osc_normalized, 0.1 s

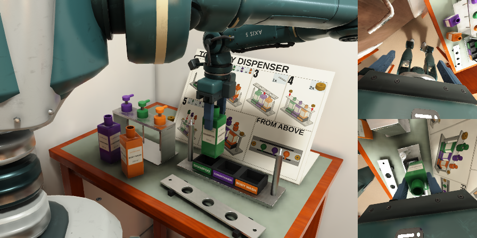R 341 -381 903, 0 0 -100, 71 -70 0, 46. L 279 74 1137, 0 0 -100, 0 -100 0, 110. Base. Camera -393 -184 1257, 90 -13 -42, -13 -99 1

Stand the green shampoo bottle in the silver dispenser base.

[-0.023, 0.024, -0.005, 0.000, 0.000, 0.000, 0.25, 0.000, 0.000, 0.000, 0.000, 0.000, 0.000, -1.00, 0.000, 0.000, 0.000]
